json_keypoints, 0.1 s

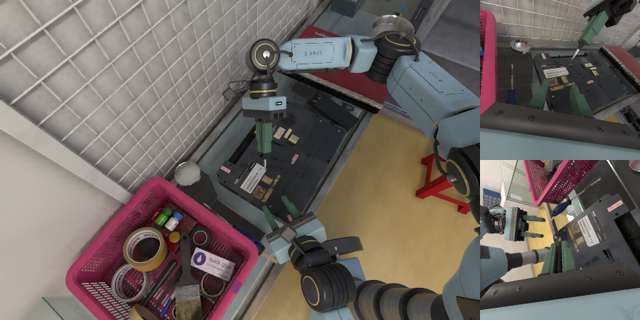R 330 -437 164, 11 75 -65, 47 -62 -63, 9. L 330 -296 126, 20 -85 -48, -96 -27 9, 40. Camera 413 -145 734, -3 -43 -90, -98 17 -5
{"right": {"points": [317.2, -527.2, 242.7, 323.4, -428.2, 173.6, 336.9, -446.1, 155.3]}, "left": {"points": [306.7, -193.2, 183.3, 301.4, -304.1, 128.5, 359.3, -287.6, 122.8]}}

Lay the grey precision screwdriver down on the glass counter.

{"right": {"points": [330.0, -496.9, 254.6, 331.9, -400.3, 182.7, 343.8, -411.3, 171.0]}, "left": {"points": [316.3, -179.9, 193.7, 308.4, -293.3, 145.9, 364.3, -282.4, 144.7]}}
